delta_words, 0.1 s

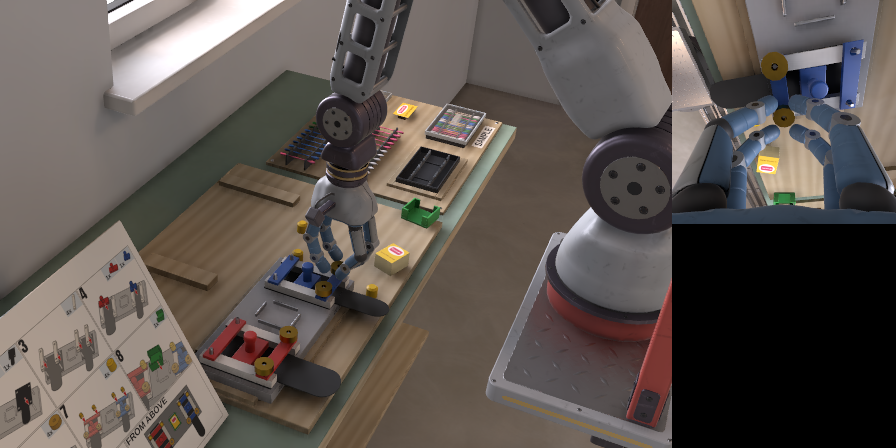R 57 824 1119, 0 100 0, -85 0 53, 11, tips 19 -14 146, 18 13 147, -18 13 147, -18 -13 147. Camera 899, 4 56 83, 100 -6 0

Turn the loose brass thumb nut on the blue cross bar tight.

R right 0 ccw 32t500501500i500500500m500499500r500500499
